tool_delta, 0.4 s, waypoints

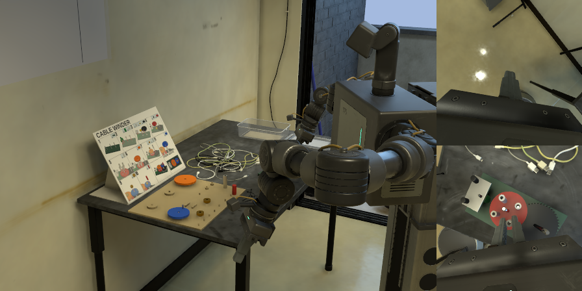R 327 840 2216, -43 90 -3, -4 1 100, 12. L 53 722 1178, -42 91 -5, -12 0 99, 0. Base. Camera 925, 0 34 94, 100 0 0

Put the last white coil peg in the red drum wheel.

R493500515499499500488 L500500500500500500500 B500500500
